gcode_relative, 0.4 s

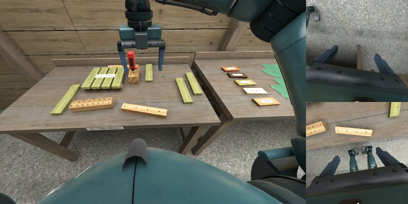R 444 -17 317, 0 0 -100, 0 -100 0, 110. L 199 783 125, -1 0 -100, 23 97 -1, 110. Base. Camera 108 -10 500, 67 -8 -73, -12 -99 0

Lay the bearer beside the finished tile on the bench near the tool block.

M100 (base) 12.6 37.6 -11.1
